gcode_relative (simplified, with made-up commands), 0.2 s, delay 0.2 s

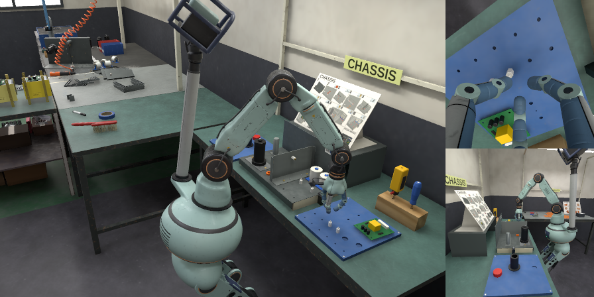R 373 -217 78, -1 2 -100, 86 51 0, 25, tips 0 -20 147, 18 10 147, -18 10 147. Base. Camera -564 -1111 961, 40 80 -45, 90 -45 0

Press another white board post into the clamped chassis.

G91 G1 X-0.1 Y-1.0 Z-8.4 A0.0 B0.0 C0.0 S25.6
